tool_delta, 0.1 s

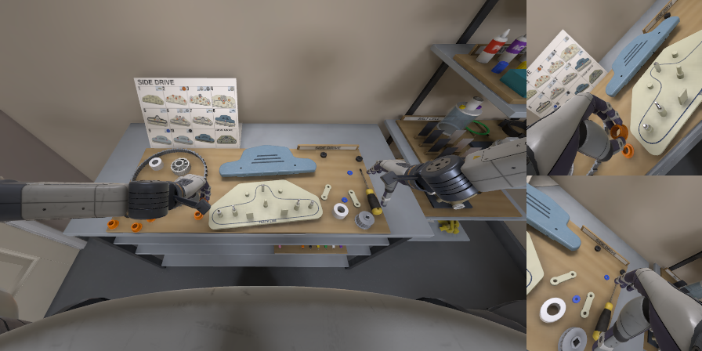R 360 513 326, 0 100 0, 0 0 100, 96, tips 15 -12 123, 21 106 124, 4 106 125, -13 107 122, -28 104 102. L -190 535 284, 0 100 0, -23 0 -97, 18, tips 15 -29 124, 24 -62 125, 6 -63 125, -10 -43 56, -22 -42 51. Base. Head 0 54. Camera 675, 0 81 58, 100 0 0

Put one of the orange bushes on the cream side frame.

R500500500500500500500 L556479499500501506485t501485496i499508498m500508497r499500500l500500500 B500500500 E499500
